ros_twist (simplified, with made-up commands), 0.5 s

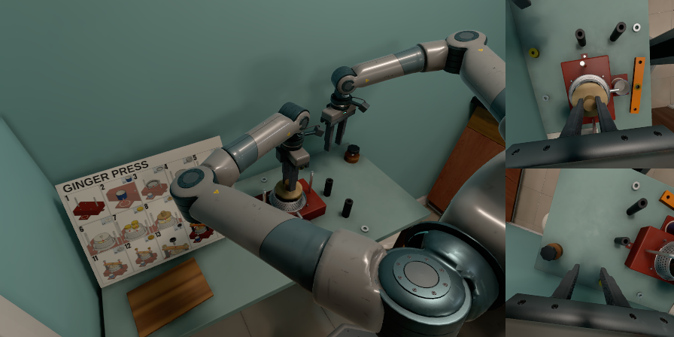R 615 -222 145, 0 0 -100, -5 100 0, 50. L 556 39 141, 0 0 -100, -99 17 0, 28. Base. Camera 52 491 841, 62 -39 -68, -56 -83 -4

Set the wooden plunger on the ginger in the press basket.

right_twist: {linear: {x: 0.000, y: 0.000, z: 0.000}, angular: {x: 0.00, y: 0.00, z: 0.00}}
right_gripper: {position: 0.050}
left_twist: {linear: {x: 0.002, y: 0.004, z: -0.048}, angular: {x: 0.00, y: 0.00, z: 0.00}}
left_gripper: {position: 0.024}
cmd_vel: {linear: {x: 0.000, y: 0.000}, angular: {z: 0.000}}
